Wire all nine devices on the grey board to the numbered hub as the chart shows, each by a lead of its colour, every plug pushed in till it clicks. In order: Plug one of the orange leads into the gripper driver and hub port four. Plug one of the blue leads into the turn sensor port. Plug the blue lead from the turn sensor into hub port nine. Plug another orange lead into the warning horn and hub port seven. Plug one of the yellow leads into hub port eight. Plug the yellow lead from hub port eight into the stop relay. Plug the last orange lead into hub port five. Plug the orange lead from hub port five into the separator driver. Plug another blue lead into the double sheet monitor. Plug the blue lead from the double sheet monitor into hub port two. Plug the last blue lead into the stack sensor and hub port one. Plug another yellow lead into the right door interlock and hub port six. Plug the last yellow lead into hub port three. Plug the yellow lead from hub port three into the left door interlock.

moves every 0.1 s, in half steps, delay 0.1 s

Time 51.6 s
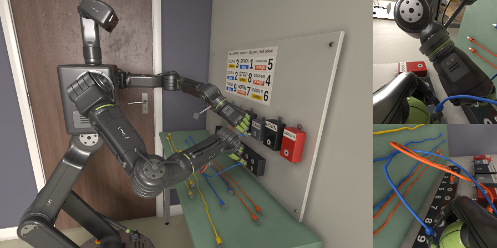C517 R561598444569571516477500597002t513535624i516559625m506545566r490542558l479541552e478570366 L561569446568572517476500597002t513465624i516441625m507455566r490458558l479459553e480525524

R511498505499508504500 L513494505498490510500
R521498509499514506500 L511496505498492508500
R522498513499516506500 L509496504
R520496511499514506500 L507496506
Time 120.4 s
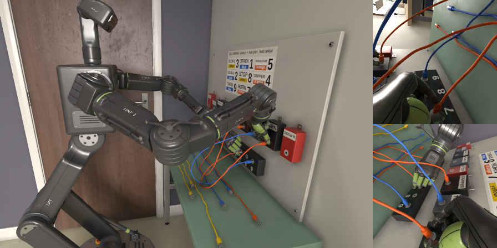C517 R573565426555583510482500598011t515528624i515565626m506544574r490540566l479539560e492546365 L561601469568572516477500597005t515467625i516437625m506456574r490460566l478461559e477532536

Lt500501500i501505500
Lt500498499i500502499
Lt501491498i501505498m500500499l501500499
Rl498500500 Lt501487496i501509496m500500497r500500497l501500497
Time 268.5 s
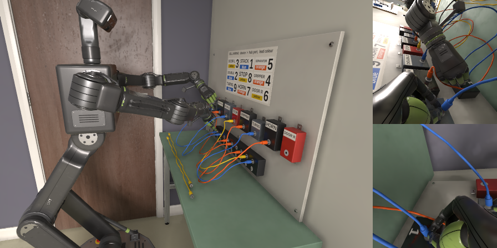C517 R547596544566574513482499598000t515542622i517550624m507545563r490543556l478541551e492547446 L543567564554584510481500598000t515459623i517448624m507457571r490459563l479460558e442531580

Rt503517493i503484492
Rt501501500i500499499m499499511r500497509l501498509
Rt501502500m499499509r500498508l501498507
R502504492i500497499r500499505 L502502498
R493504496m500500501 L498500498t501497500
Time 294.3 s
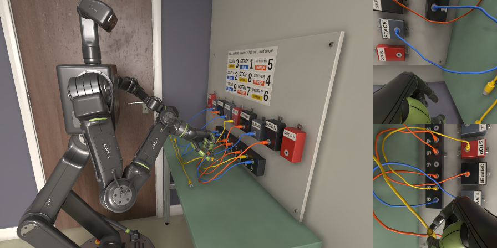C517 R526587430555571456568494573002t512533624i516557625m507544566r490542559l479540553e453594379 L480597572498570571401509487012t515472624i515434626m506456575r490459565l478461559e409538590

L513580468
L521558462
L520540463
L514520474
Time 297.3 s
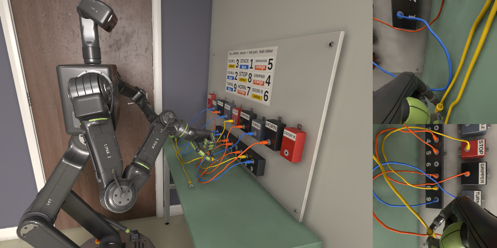C517 R526587430555571456568494573002t512533624i516557625m507544566r490542559l479540553e453594379 L486623564499573568401510488003t513467625i516441626m506456574r490459566l479461560e421554583

L498500500t503484496i502516495
Lm500500497r500500497
Lm500500497r500500497l501499498
Lt503485495m500500497l501499498
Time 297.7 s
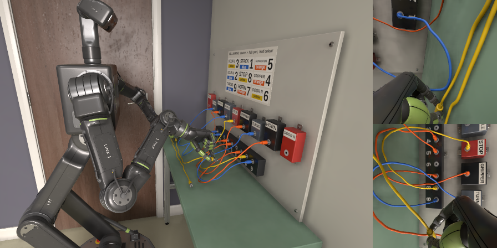C517 R526587430555571456568493573002t512533624i516557625m507544566r490542559l479540553e453594379 L486623564499573568401510488001t513465625i516443626m506456570r490460562l479460556e421554583

Lt503484495i503516494m500500497r500500497l501499498
Lm500500497l500500498
L498496500m500500497r500499497l500500498
L498492500
L498486498t503486496i502514495m500500497r500499498l500499498
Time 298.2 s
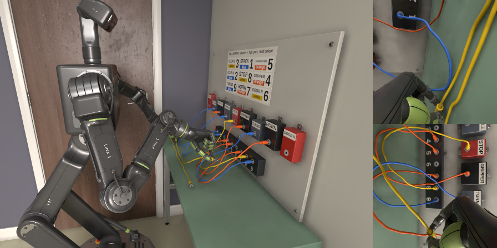C517 R526587430555571456568494573002t512533624i516557625m507544566r490542559l479540553e453594379 L486622564499573568401510488001t513465625i516443626m507456566r490459559l479460554e421554583

R498496498 L499478494t502490497i501510497r500499498
R506490489 L498464483t502492498i501508498m500499499r499499499
R515482477 L497448469m500500501r499499500
R526476467500496500500 L499428457500506500500t502491498i501509497r500500501l500500501e518480502
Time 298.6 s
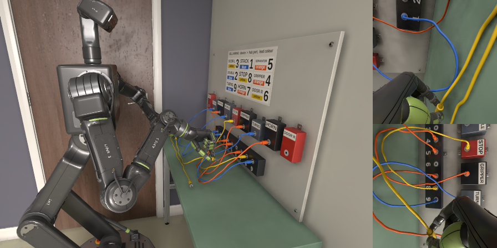C517 R527586429555571456568493573002t512533624i516557625m507544566r490542559l479540553e453594378 L486618563499573568401510488002t513466625i516442626m507456564r490458557l478459552e421553584

R529472461500490500500 L501414447502512500500t502490498i501510497
R527472461500484500500 L510412443502522500500m500500501r500500501
R518476465498478500500 L523418442502532502500t502488497i502511497
R513476468498474500500 L541422443503536503500t502487496i502513496m500499499r500499499l501500499
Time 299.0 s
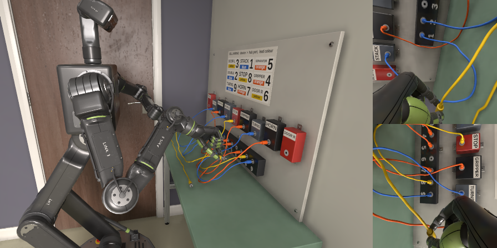C517 R533581422557571459563494578002t512533624i516557625m507544566r490542559l479540553e456589371 L487602552505573568401510497002t514466625i516442627m507456565r490458558l478459553e425549584

R511476470498474500500t501507499i501493498 L556428443503536503500t502491497i502510497
R513478468498474500500 L557434437502534500500m499500500r499500500l501500500e550472488
R515478468500474502500 L551442427502534500500t502490497m500501501r500501501
R515478470500474502500 L537452414502534500500t501490497i501509497
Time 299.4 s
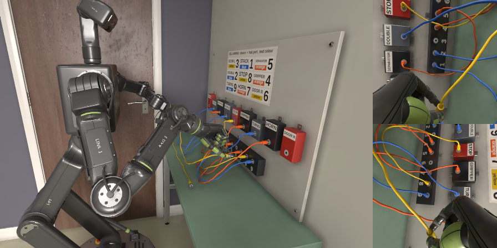C517 R536577416564570470547495588002t512533624i516557625m507544566r490542559l479540553e456581358 L499586540522572566403508523002t514466625i516443627m506455564r490457557l479459552e433543583

R515478470498474500500 L527462404502536500500
R517478471498474500500t501508498i501492498 L520468400502538502500l500501501
R517478471500474500500t501507498i501493498e499462469 L514470401502538502500e557488463
R517478471500474500500 L509472404502538500500e553482463
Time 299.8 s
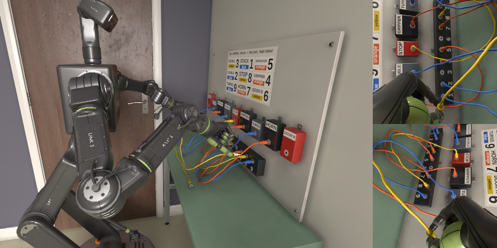C517 R540572410569570482529497596002t512533625i516557626m507544566r490542559l479540553e455571348 L506578519538571560413506548002t514466625i516443627m507456565r490458558l479459553e445542576

R517478471498474500500 L508474408502538500500
R517478471498476502500 L518476410502538502500i501510497
R516478473498476502500i501494498 L528478410502538502500
R518478473498474500500 L536480410502536500500
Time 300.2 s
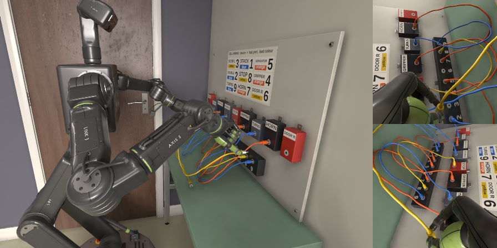C517 R544568404571570494510498599002t512532624i516556626m507544566r490542559l479540553e455563343 L510573498552570548430504571002t514466625i516443626m507456565r490458558l478460553e456538568

R520478474500474500500 L544484411502538500500t502489497i502511496l500499499e540482458
R524480477500474500500 L556500424502538500500t502487497i502513496m500499499r500499499e530486468
R527484479498474500500 L565522445502538502500t502486496i502514495m500499498r500499498l500499498e517498479
R537492488498476502500 L572548479500536502500t503484495i503515495e500508498
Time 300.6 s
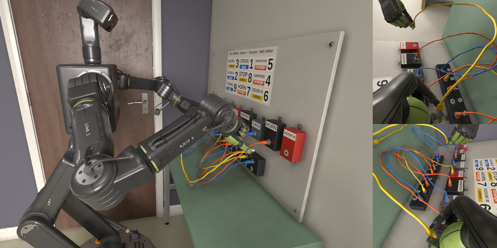C517 R549564398571570507491498600002t512533624i516557626m507544566r490542559l479540553e459559342 L520570479563570534451502587002t514466625i516443626m507456565r490458558l478459553e465535559

R549500499498480502500 L574566508500534502500t503483495i503516494
R558508508498488500500 L576578525500526500500m500500499
R560514515 L576576527500518500500t502484495
R554514514t502507498i501493497 L569572523r499499499
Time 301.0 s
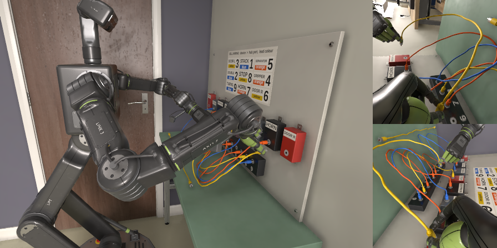C517 R560564397568571517477499597002t512533624i516557626m507544566r490542559l479540553e470559348 L537583476568571519473500596001t514465625i517443626m507455563r490458556l478458551e465537558

R543510509t502509498i502492497m500501499l500501499 L563566520
R531508509t501507498i501493497r499501499 L548554517
R521504509i501494498 L532536513
R509500504 L514518509
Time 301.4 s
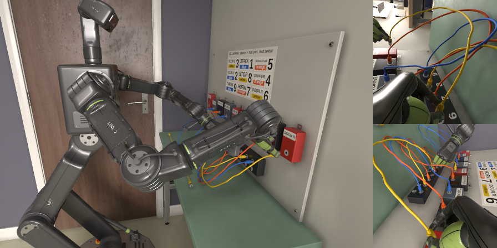C517 R570567400568571517477499597003t512533624i517556625m507545565r490542558l479541553e478559356 L551597479569571517477500597001t514466625i517443626m507455563r490457556l478458551e467541553

Rl500500501 Lt502488496i501512496
Rm499499501r500499501 Lt502491497i501509497
Lm500500501r500501501l501500501
R498496502 Lm500501502r500501502
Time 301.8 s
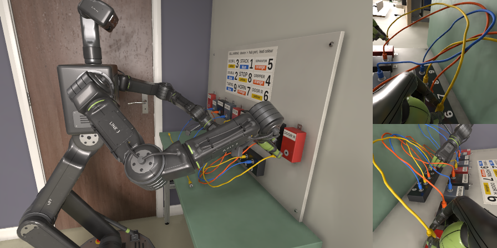C517 R572568400569571517477500597003t512533624i516557625m507545565r490542558l478541553e479559357 L553600480569571517477500597002t514466625i516443626m507455563r490457556l478458551e468542552

Li501509497l501501502
R497496503 L497500503
R495496505
hold
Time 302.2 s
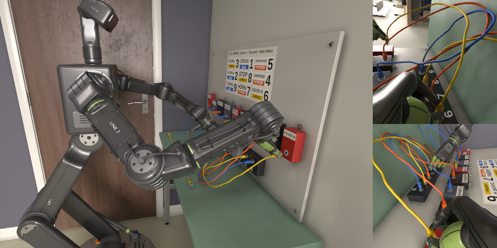C517 R572568400569571517477499597002t512533624i516557625m506544566r490542559l478541553e479559357 L553600480569571517477500597002t515466625i516443626m507456565r490458558l479459553e468542552

hold
hold
R505494505498506508500
R510492510497512514500 L498498502498502500500
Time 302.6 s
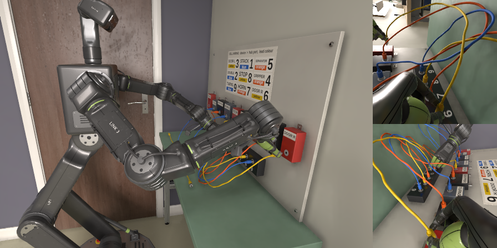C517 R572568400568571516478499597002t512533624i516557625m506544566r490542559l478541553e479559357 L553600481569571517477500597002t515466625i516443626m507456565r490458558l479459553e468543552

R512492513497512514500 L502496500499506504500
R512494511497510512500 L509492504498508508500
R511496506 L514488503498508508500i502510497m500500501e520442482
R507496504 L514492503t501491498i502509497r500500501e516452481
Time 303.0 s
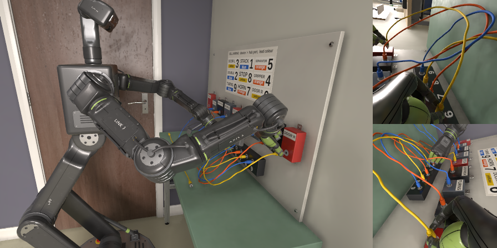C517 R575567402562578510485499599002t512533624i516557625m506544566r490542559l478541553e484556360 L554600481567573513481500598002t515466625i516443626m507456565r490458558l479459553e469538551

R503496503497500503500 L510494502500502502500e512472484
R502496502496500507500t502507498i501493498 L503496503i501509497e509486488
R503496503497500512500t502508498i501492497m500501499r500501499l501500499 L503498505t500490497e504490493
R503496503497500514500t502510498i501490497m500501498r500501498
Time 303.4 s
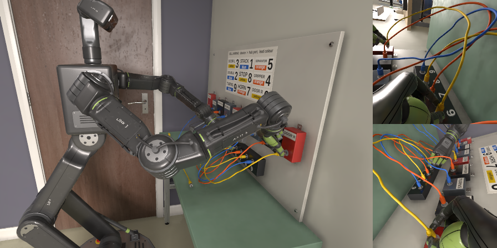C517 R576567402559581508485500599002t513533624i516557625m506544566r490542559l478541553e486555362 L556599481566574512482500598002t515466625i516443626m507456566r490458559l479459553e472531548

R502498502t501511497i501489496l500500498 Li501509497
R502498502t501513496i502489496m500500498r500501498 Lt500489497i502511497r500500499
Rt501514496i502487496 L500498502t500487496i502513496m500499499r500500498l500499499
R500498502500500500500 Lt500486496i502514495m500499498r500499498l500499498
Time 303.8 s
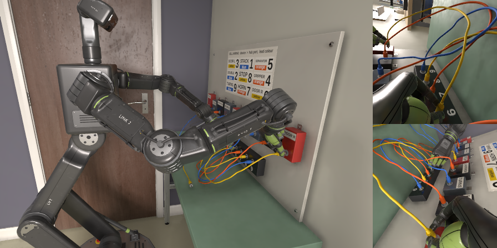C517 R576567402554584508485500599002t513533624i516556625m506545564r490543557l478541551e489552364 L557599481566574512483500598002t515466625i516443626m507456566r490458559l479459553e472531548

Ri502487495 Lt500485495i502515494r500499498
Rt502517495i503485494 Lt501481494i503519493
R503498503t503525490i504477489 L503498503t502472489i505526488
R509496504t503528489i504476488 L507498506t503470487i506528486m500500499
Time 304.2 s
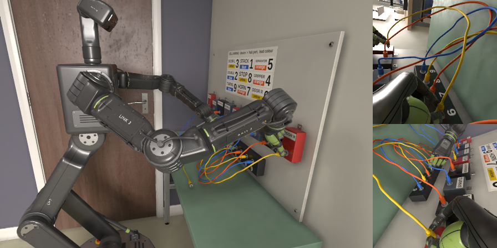C517 R576567402554584508485500599002t513533624i517555625m506545563r490543556l478541551e489552364 L557599481566574512483500598001t515466625i516443626m507455564r490457556l478458551e472531548

R515496507t504529488i504475487 L514498509i505529486
R520498511t503528489 L520498511i506529486e507490485
R521498509 L520498513t501474489i505525488e506502489
R519500506 L512504509t503478490i504522488e501510496
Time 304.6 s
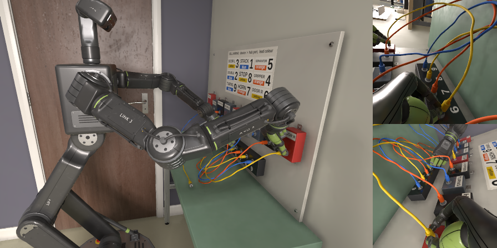C517 R578567403553584508485500599001t513533624i516555625m506545563r490543556l478541551e491551366 L560598482566574512483500598000t514458623i517450624m507455563r490457556l478458551e474528546

Rt505529488l500501500 Lt501500502i499496501m499501511r500503510l501503508
Lt501500502
Lt501500500i500499500
Lt502490496i502513496m500500501r500499500l500500501
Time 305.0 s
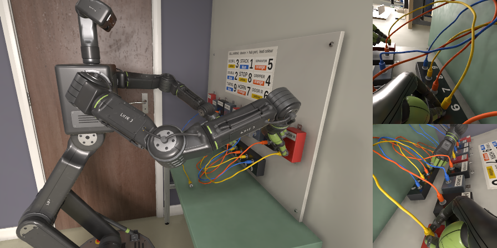C517 R578566403554584508485500599001t516533625i516554625m506545563r490543556l478542550e491551367 L560598482566574512482500598000t514458624i516445625m506456573r490460565l479461558e474529545

Lt501495498i501509498m500500498l500499498
R505498503 L500504502t501494498i501509497m500500497r500500497
R500498502t501522492i503481492 L495500503r500500498
R500498502t500508498i501493498 Lt501498499i500503498r500500499
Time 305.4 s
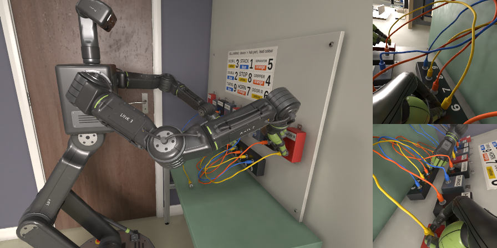C517 R578566403554584508485500599001t516533625i516554625m506545563r490543556l478542550e491551367 L561597482566574512483500598000t514458624i516447625m506456571r490460563l479460557e474529545

R500498502t500499500i499501500 L497500503t501507500i499494500m500500502r500500502l500500501
Rt500497500i497502499 Lt501513501i499489500m500500503l500500502
Rt500495499i499504499 Lt501513501i499488500m500500503r500500502
Rt499494500i498509500m500500502r500498503l501498503 Li499490500r500500502
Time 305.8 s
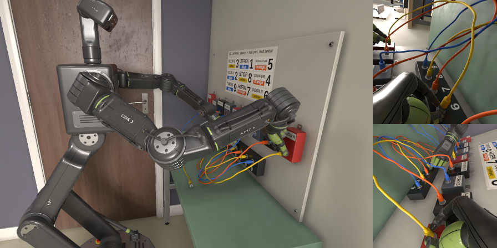C517 R578566403555583508485500599005t516531625i517557625m506545563r490543556l478542550e491551366 L561598483566574512482500598003t515466624i516440625m506456573r490460565l478461558e473529546

Rt499497500m500499507r500499503l501496505 Li499496500r500500501l500500501
Rt499500500m500499505r500498506l500499507
Rl499499507
Rm500499504l499499506
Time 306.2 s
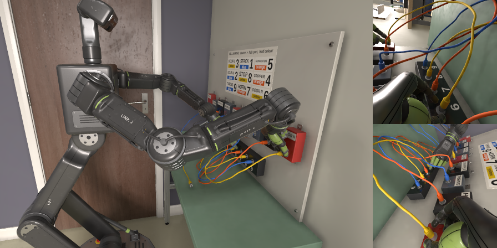C517 R578566403555583508485500599012t515527624i515566625m506543569r490541561l480539555e490551366 L561598482566574512482500598012t515472625i515434625m506456574r490460566l478461559e473529546

Rr500500502l499500507
Rr500500502l499501506
Rm500500502r500500502l499502506
Rm500501502 L496500501
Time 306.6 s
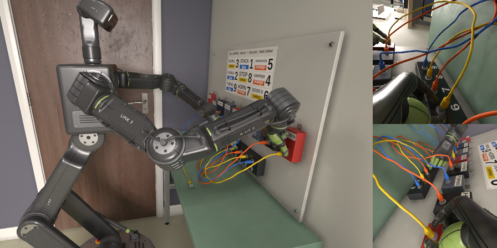C517 R578566403555583508485500599011t515528624i515566625m506542572r490541565l479538561e490551366 L560598482566574512482500598012t515472625i515434625m506456574r490460566l478461559e473529546

Rr500499501l499501503 L492502500498498500500
Rl498501502 L488506499498496498500
Rl498502501 L484510497501496496500
Rl499501501 L484510499501494496500
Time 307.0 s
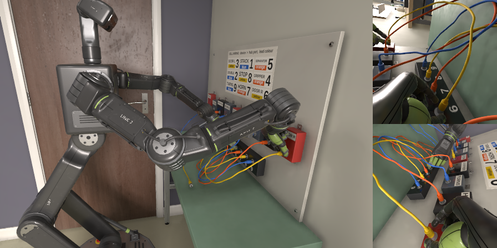C517 R578566403555583508485500599011t515528624i515566625m506543574r490540566l478538563e490551366 L559599482566574513481500598012t515472625i515434625m506456574r490460566l478461559e473531547

Rl499501501 L486506497501494496500
Rl499501500 L488504499501494496500
L492502500
hold
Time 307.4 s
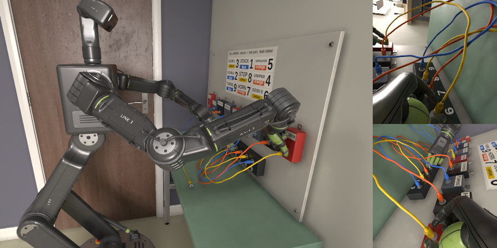C517 R578566403555583508485500599011t515528624i515566625m506543574r490540566l478539562e490551366 L556600481568572516477500597012t515472625i515434625m506456574r490460566l478461560e470539549

Rl500501500
hold
Rl500501499
L500498500
L502498500t499494500i500504500
Rl499500500
Rl499499500 Lt500494500
